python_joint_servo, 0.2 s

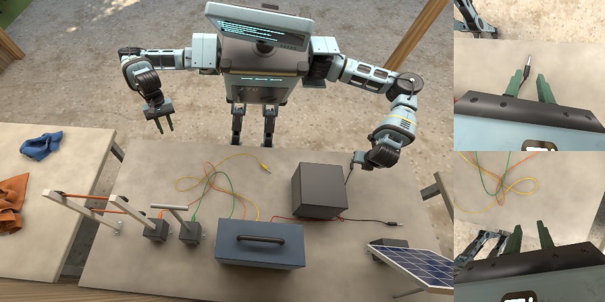R joints 75 90 -27 130 99 -88 16, 388 -380 229, 31 15 -94, 43 -90 0, 31. L joints 121 72 -106 100 96 -100 -164, 394 463 70, -37 7 -93, 20 98 0, 31. Torso joints 422. Base. Camera 919 -63 997, -50 -7 -86, -9 100 -2
right.servo_j([1.312, 1.565, -0.478, 2.264, 1.728, -1.537, 0.282])
right.gripper.move(0.031)
left.servo_j([2.116, 1.261, -1.856, 1.745, 1.676, -1.753, -2.863])
left.gripper.move(0.031)
torso.move(0.422)
base.move(0.000, 0.000, 0.000)

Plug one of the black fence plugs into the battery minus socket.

left.servo_j([2.105, 1.261, -1.858, 1.747, 1.671, -1.741, -2.861])
